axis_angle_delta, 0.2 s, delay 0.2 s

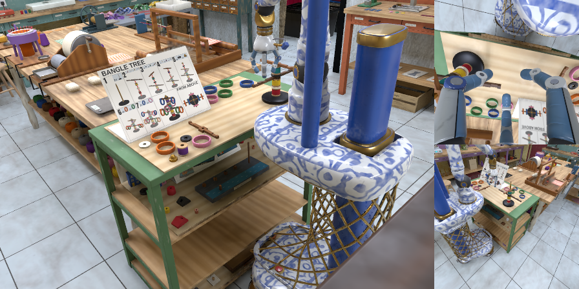R 325 -65 1057, 2 -1 -100, 34 94 0, 56, tips 0 -36 147, 31 18 146, -31 18 147. Base. Camera -629 960 1560, 67 -53 -51, -65 -76 -7

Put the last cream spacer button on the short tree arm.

position: -1.7 10.4 -1.0; rotation: 0.05 0.04 -1.00 11.6; gripper: 5.6; thumb: 0.0 0.0 0.0; index: 0.0 0.0 0.0; middle: 0.0 0.0 0.0
base: 0.0 0.0 0.0
